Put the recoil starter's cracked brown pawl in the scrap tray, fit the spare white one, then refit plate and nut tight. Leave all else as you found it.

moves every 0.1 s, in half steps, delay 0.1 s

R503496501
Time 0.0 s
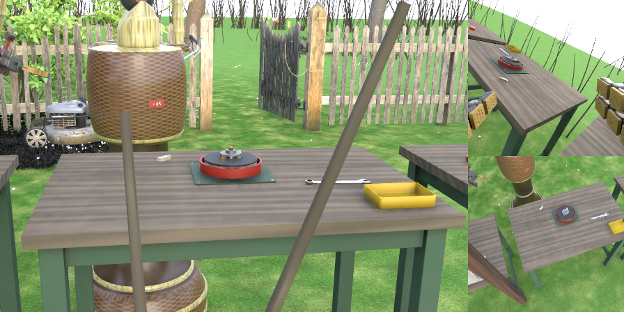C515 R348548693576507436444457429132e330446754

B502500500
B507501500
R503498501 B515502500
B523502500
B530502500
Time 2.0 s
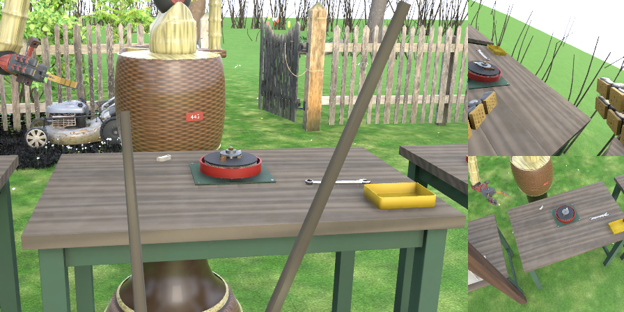C515 R386548639576507436444457429132e367446700

hold
hold
hold
hold
hold
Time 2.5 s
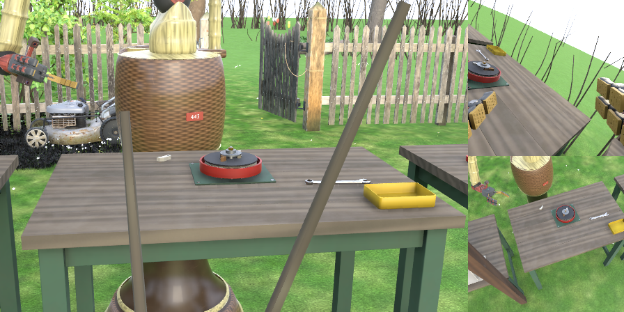C515 R386548638576507436444457429132e368446699

hold
hold
hold
R516494499506496500460
R536490493516488499460
R567488486529480499460
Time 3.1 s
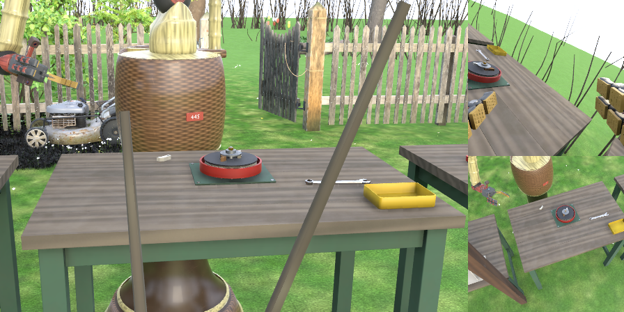C515 R387548638577508437445459428132e369445699

R591490482542472502500
R608492485552468507500
R614496490555466510460
R613498499557468516460
R606498505558468524460
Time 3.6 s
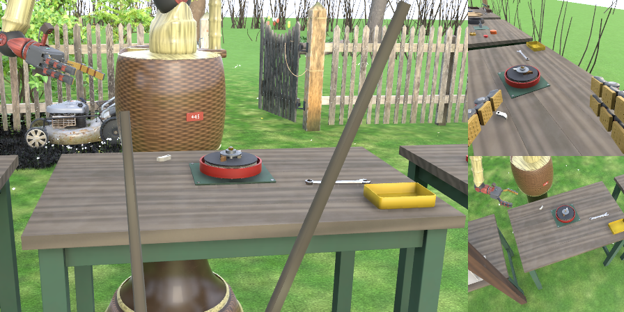C515 R412547634589531466467492406116e386431685

R599498509556472531460
R596498512554476538460
R591498511548478546460
R586498507539480553460
R584498499531486559460
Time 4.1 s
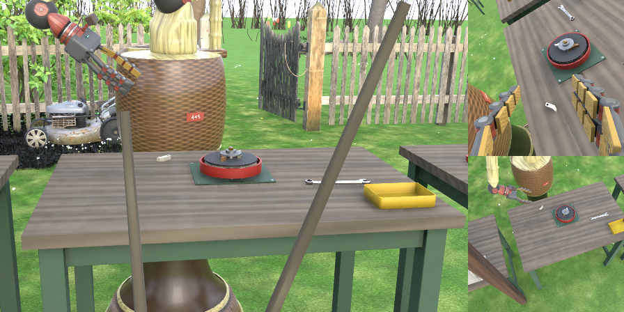C515 R439548636576564512485535407070e415414675

R585500490520490565462
R590510479506494565500
R594520467494496561500
R601534462482500550500
R605544459474502537500
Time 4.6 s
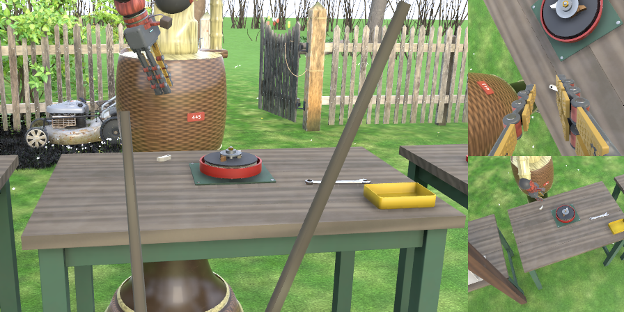C515 R463551631527592528471535411025e450404675

R606550465470502526500
R608554471470502518500
R604556478472502511500
R596556485476502505500
R571554493486502502500
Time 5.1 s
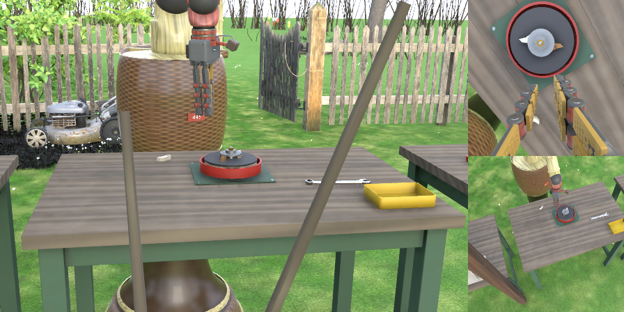C515 R493565621503600503465504406023e474408673

R545548497496502501500
R517536501504502501500
R500522500506502500500
R494508502
hold
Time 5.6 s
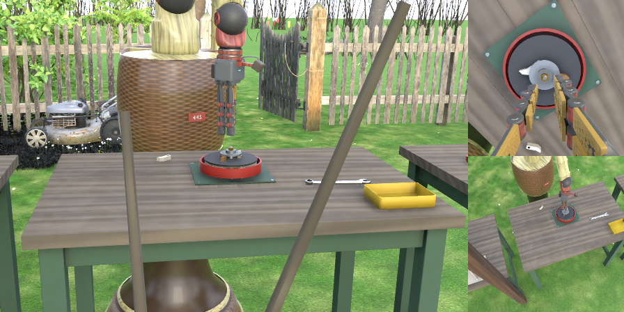C515 R505577620500600500464500407023e484416668

hold
hold
hold
hold
R496496501
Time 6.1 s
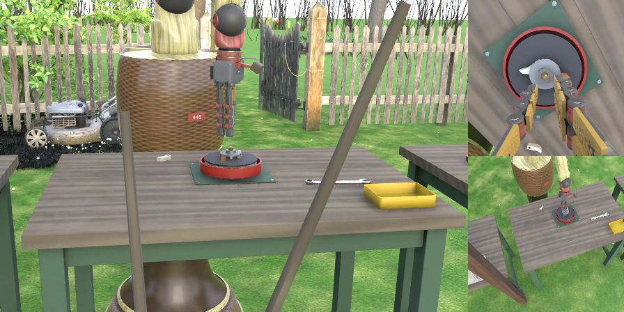C515 R504577620500600500464500407023e484416667

hold
hold
hold
R503500501500498500494
R509504501
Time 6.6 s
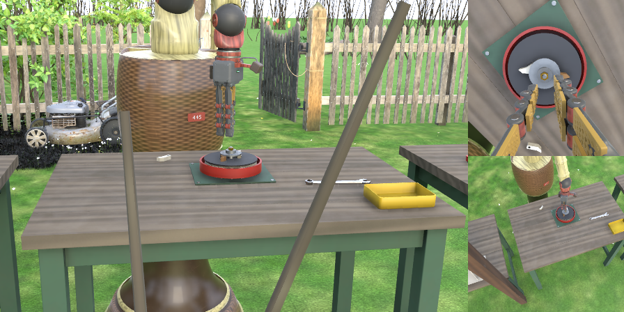C515 R504577620500600500464500407023e484416667

R511510501500498500500
R509516501
R505520503
R501520502
R498518501
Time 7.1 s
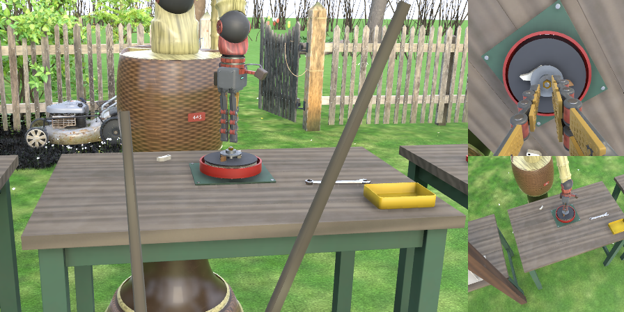C515 R507582620500600500465500406017e486419665

R496518501
R496518501
R498516501
R499510503
R499504503
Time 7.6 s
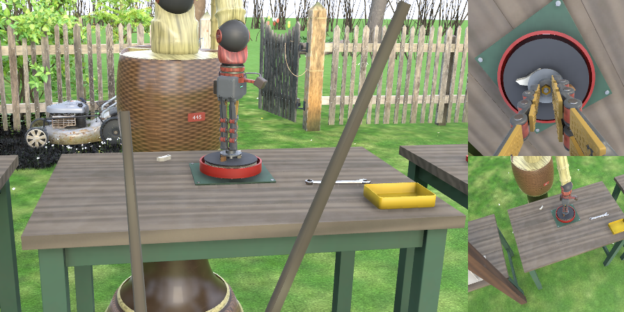C515 R507587620500600500465500406017e487423662

R499500503
hold
hold
R499498503
R499496503500498500491
R499496503500498500491
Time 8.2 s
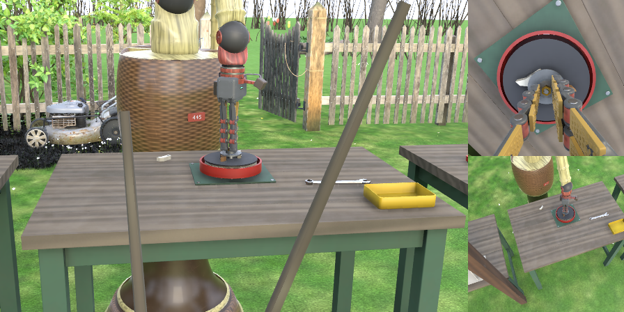C515 R507587620500600500465500406017e488424662

R498496501500500500489
hold
hold
hold
hold
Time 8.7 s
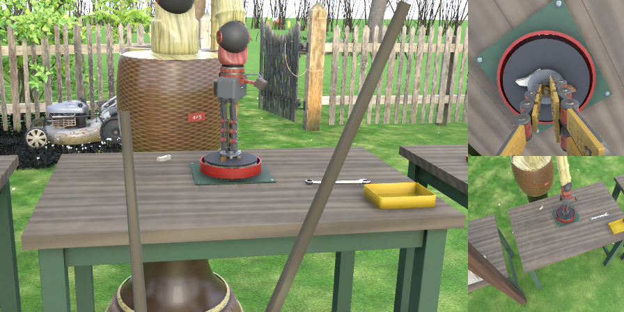C515 R507587620500600500465500406011e488424662

hold
R499496503500492500500
R499496503500452500500
R497496503500408500500
R499496503499388498500
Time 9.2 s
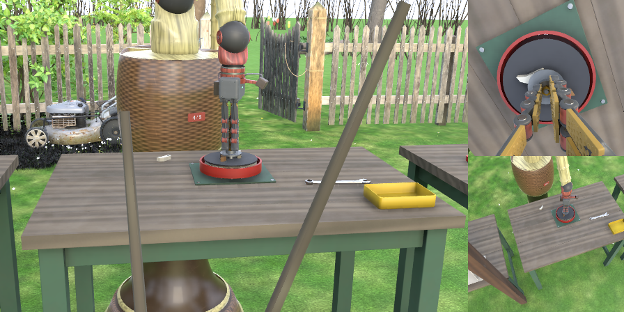C515 R507587620500600500490500401011e488424662

R499496503500384500500
R499496503500384500500
R499496503502384499500
R499496503502382499500
R499496503500382500500
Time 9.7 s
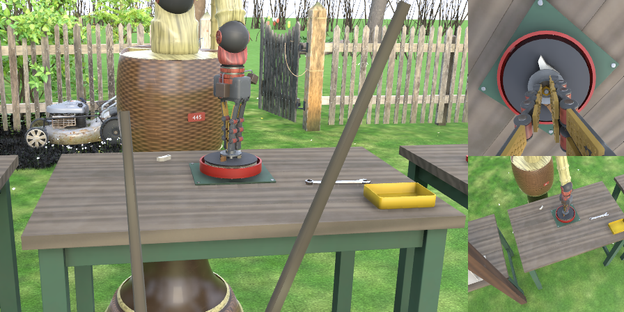C515 R507587620500600500583500444011e487424662

R499496503500384500500
R499496503502384499500
R499496503502384499500
R499496503500384500500
R499496504500384500500
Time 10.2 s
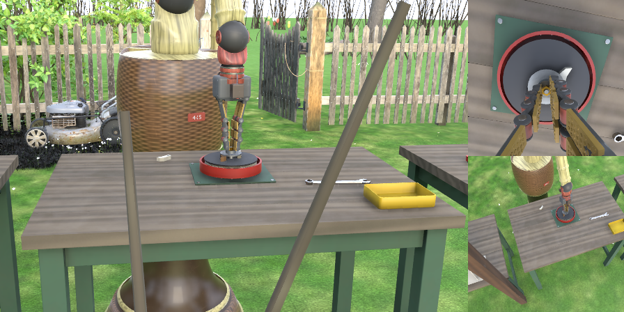C515 R506587620500600500587500548011e487424662

R499496504500382500500
R499496504502382499500
R499496504502384499500
R499496504500384500500
R499496504500384500500
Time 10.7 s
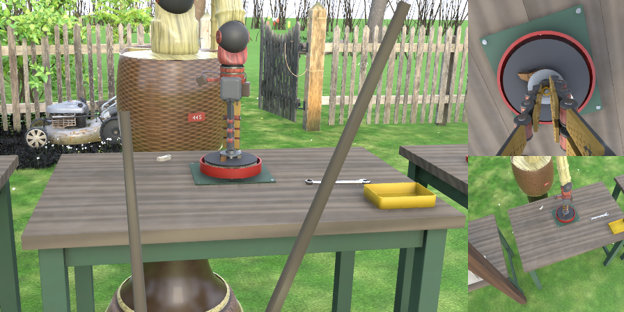C515 R507587620500600500497500600011e487424663

R497496505502384499500
R497496505502382499500
R497496505500382500500
R497496505500384500500
R497496503500384500500
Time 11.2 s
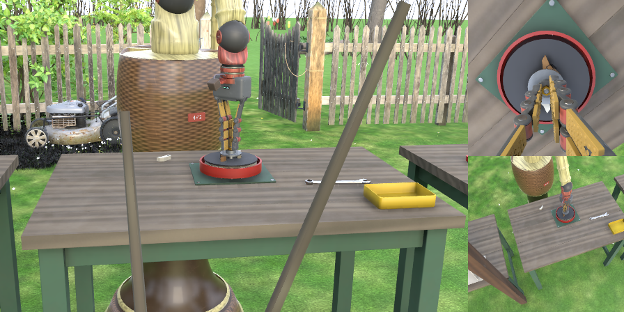C515 R507587620500600500410500543011e487424663

R497496503500392500500
R497496503500432500500
R497496503500474500500
hold
hold
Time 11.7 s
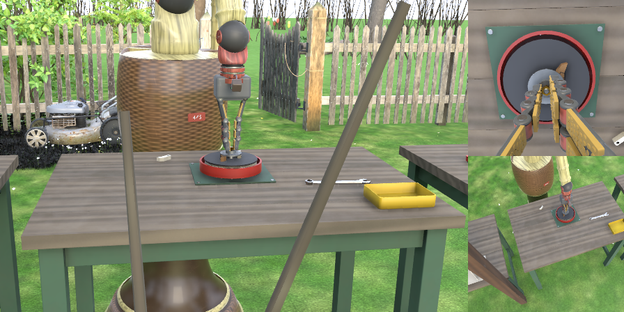C515 R507587620500600500402500480011e487424663

R497496503500502500510
R497496503500502500508
hold
hold
hold
hold
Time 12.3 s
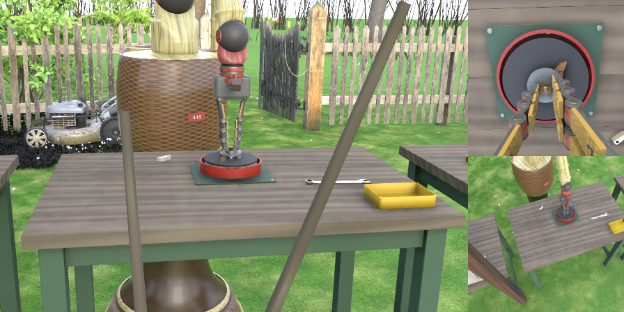C515 R506587620500600500402500481019e487424663

R500498500500508500500
R498496501500548500500
R498496501500592500500
R499496503500612500500
R499496503500616500500
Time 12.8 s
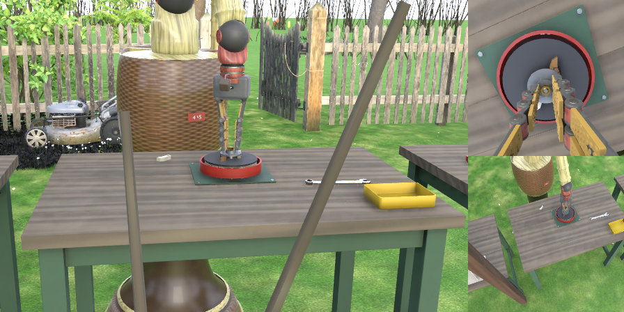C515 R507587620500600500404500527019e487424663

R498496501500616500500
R498498501500616500500
R498498501500616500500
R498496501500616500500
R498496501500616500500
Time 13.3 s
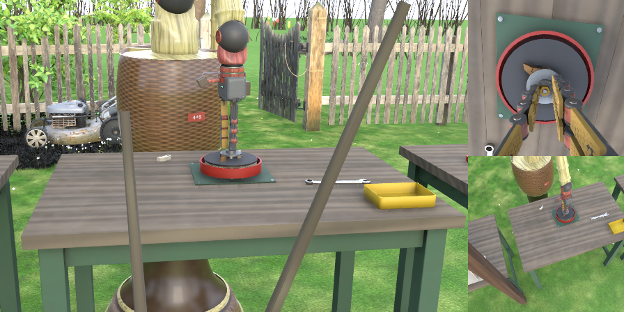C515 R507587620500600500479500598019e487424663

R498496501500618500500
R498496501501618502500
R500496500501616502500
R501498502500616500500
R499498503498616501500
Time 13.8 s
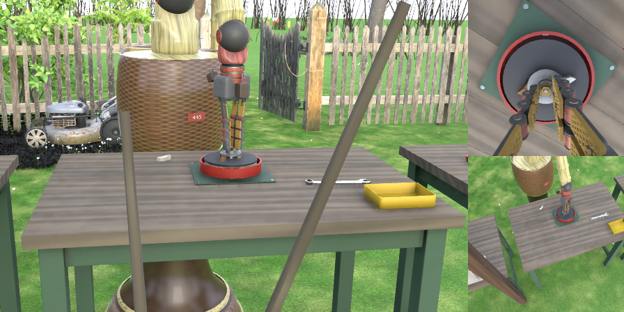C515 R507587620500600500577500564019e487424663

R497496503498616501500
R499496503500616500500
R498498501500616500500
R498498501500616500500
R499498503500616500500
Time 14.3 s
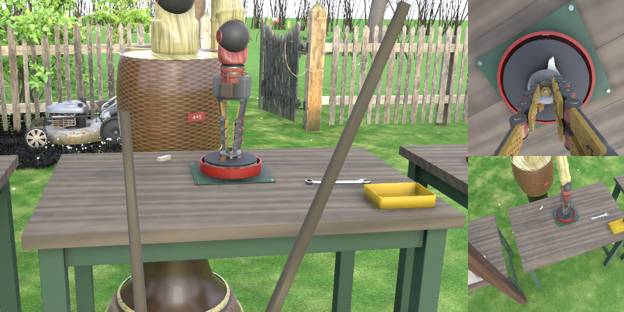C515 R507587620500600500592500461019e487424664

R499496503500616500500
R497496503500616500500
R496498501498616501500
R498498501498616501500
R501496502500608500488
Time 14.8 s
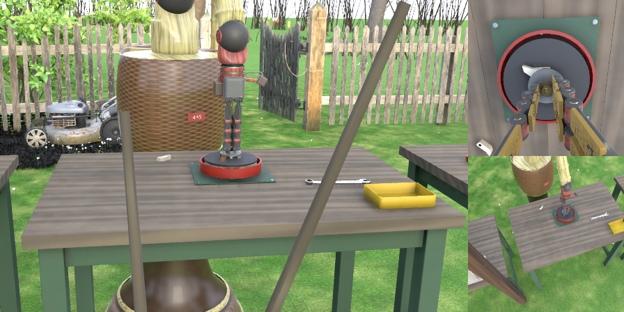C515 R506587620500600500508500400019e487424664

R499496503500568500500
R499498503500524500500
R498498501
hold
hold
